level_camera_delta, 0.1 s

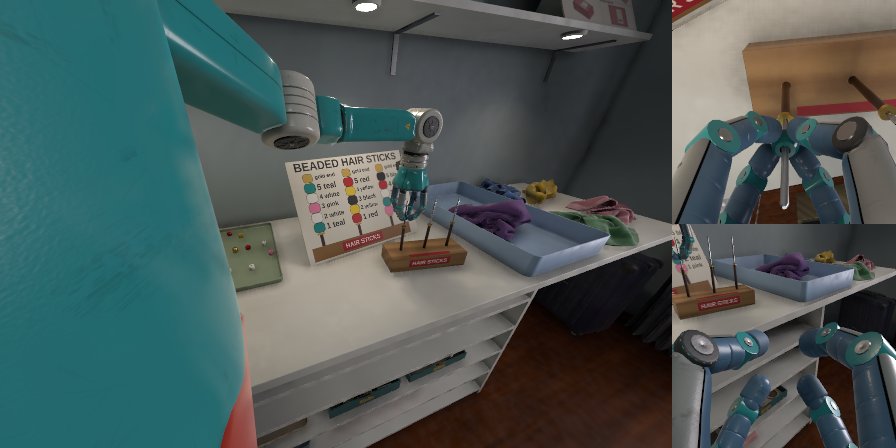R 223 260 13, 44 1 90, 64 70 -31, 30, tips 0 -22 123, 22 0 123, 0 21 123, -22 0 123. L 181 253 528, 0 100 0, 66 0 75, 12, tips 0 12 123, 11 0 123, 0 -13 123, -14 0 123. Base. Head 58 28. Camera 407, 0 47 88, 100 0 0

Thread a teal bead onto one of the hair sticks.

R500500500500500500499t500500500i500500500m500500500r500500500 L500519498500500500488t500494497i494501497m499507497r506501497 B500500500
